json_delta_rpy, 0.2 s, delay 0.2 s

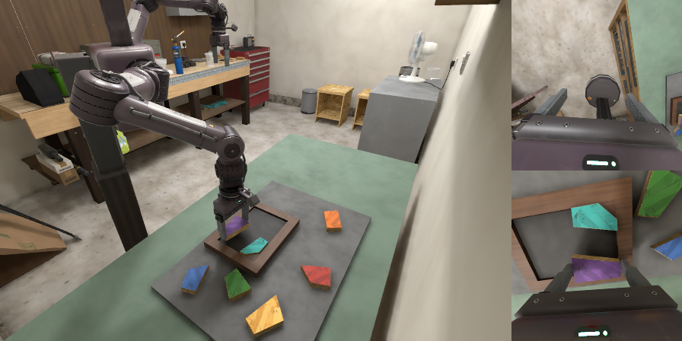R 157 -557 76, 0 -1 -100, -95 -30 0, 90. L 495 130 434, 0 0 -100, 0 -100 0, 110. Base. Camera -109 -1083 638, 47 71 -53, 83 -55 -1

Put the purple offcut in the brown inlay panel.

{"right": {"position": {"x": -0.3, "y": -0.1, "z": -2.0}, "grip": 0.74}}
